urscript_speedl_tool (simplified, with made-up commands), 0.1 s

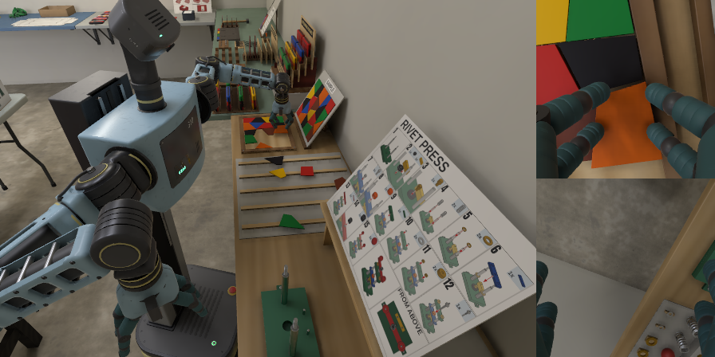R -182 517 255, -1 100 0, 87 0 50, 112, tips 19 -66 131, 19 66 131, -19 66 131, -19 -66 131. L 61 711 1280, 3 97 23, 99 0 -13, 25, tips 18 22 130, 19 -19 130, -19 -25 131, -19 26 131. Base. Camera 747, 0 63 78, 100 0 0

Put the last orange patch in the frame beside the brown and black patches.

right: speedl(in_tool([0.000, 0.000, 0.000, 0.00, 0.00, 0.00]), a=5)
right: rq_move(0)
right: set_thumb([0.000, 0.000, 0.000])
right: set_index([0.000, 0.000, 0.000])
right: set_middle([0.000, 0.000, 0.000])
right: set_ring([0.000, 0.000, 0.000])
left: speedl(in_tool([0.000, 0.000, 0.000, 0.00, 0.00, 0.00]), a=5)
left: rq_move(198)
left: set_thumb([0.000, 0.000, 0.000])
left: set_index([0.000, 0.000, 0.000])
left: set_middle([0.000, 0.000, 0.000])
left: set_ring([0.000, 0.000, 0.000])
set_base([0.000, 0.000, 0.00])
